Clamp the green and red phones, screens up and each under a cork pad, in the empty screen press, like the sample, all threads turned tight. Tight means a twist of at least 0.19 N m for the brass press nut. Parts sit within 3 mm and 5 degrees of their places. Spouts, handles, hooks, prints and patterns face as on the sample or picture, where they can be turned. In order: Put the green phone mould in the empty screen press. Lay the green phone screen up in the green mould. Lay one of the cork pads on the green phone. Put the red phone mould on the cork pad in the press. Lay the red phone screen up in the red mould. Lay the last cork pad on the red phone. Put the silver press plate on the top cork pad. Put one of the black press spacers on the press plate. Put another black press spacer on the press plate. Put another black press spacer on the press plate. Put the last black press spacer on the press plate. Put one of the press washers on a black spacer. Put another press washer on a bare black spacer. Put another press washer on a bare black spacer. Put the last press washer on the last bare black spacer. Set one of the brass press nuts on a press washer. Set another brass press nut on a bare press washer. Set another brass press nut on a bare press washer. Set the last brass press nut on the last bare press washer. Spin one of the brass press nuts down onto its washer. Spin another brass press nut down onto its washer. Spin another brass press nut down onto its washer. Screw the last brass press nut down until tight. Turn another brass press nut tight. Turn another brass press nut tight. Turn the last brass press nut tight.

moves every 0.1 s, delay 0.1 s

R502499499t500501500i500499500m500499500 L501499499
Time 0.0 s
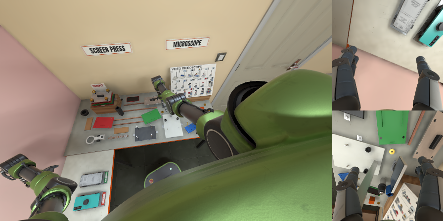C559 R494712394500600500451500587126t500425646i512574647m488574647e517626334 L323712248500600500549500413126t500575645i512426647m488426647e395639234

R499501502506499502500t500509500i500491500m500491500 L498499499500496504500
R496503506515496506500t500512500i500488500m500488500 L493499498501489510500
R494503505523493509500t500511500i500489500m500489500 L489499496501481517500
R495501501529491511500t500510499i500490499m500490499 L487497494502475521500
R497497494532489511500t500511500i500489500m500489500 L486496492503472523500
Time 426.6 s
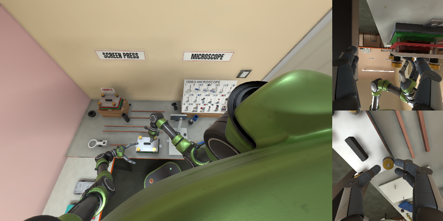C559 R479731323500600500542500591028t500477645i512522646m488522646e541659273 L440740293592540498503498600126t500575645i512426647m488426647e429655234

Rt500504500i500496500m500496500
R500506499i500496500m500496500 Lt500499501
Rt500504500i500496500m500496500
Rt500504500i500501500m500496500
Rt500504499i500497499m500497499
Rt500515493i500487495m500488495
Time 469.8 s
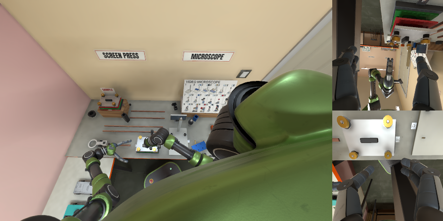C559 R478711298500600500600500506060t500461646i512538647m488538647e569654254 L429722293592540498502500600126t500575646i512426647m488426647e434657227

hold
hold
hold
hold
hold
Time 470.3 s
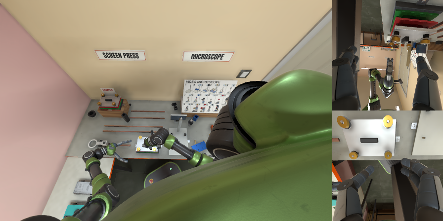C559 R478711298500600500600500506060t500461646i512538647m488538647e569654254 L429722293592540498502500600126t500575646i512426647m488426647e435657227

done
